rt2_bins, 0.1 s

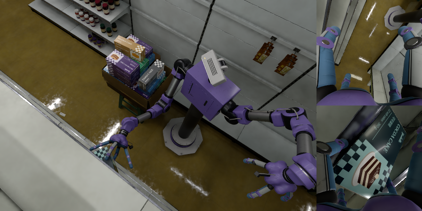R 862 -58 1213, 89 46 1, -1 -1 100, 156, tips 0 -88 179, 146 0 158, 0 88 179, -146 0 158. L 340 567 1557, 0 0 -100, 0 -100 0, 195, tips 0 110 179, 110 0 179, 0 -110 179, -110 0 179. Camera 803 263 2510, -31 -29 -91, -76 65 5

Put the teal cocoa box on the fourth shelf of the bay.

0 118 124 129 131 126 131 51 128 128 128 128 128 128 128 128 128 128 128 128 128 128 128 128 128 128 0 128 128 128 128 128 128 128 128 128 128 128 128
